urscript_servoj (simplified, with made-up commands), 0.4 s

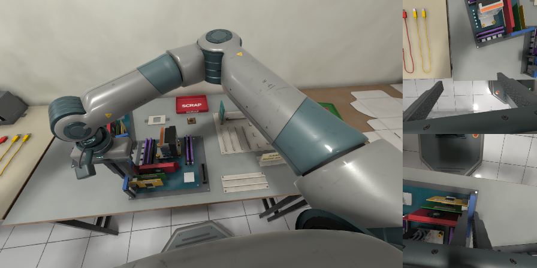R joints 94 -10 -95 105 -87 83 -60, 376 185 93, -1 -1 -100, 10 99 -1, 11. L joints -3 116 14 114 -62 89 -151, 425 492 306, 0 0 -100, 3 -100 0, 128. Torso joints 628. Base. Head -12 52. Camera 126 -13 566, 61 -13 -79, -20 -98 0
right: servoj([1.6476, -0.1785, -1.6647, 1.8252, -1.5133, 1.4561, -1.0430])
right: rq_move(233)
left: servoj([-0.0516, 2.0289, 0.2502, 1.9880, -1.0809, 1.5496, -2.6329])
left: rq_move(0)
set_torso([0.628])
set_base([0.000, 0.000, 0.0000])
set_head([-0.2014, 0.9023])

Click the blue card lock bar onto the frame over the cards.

right: servoj([1.6488, -0.1755, -1.6664, 1.8364, -1.5229, 1.4516, -1.0328])
right: rq_move(254)
left: servoj([-0.0487, 2.0308, 0.2515, 1.9878, -1.0781, 1.5524, -2.6325])
set_torso([0.627])
set_base([0.000, 0.000, 0.0003])
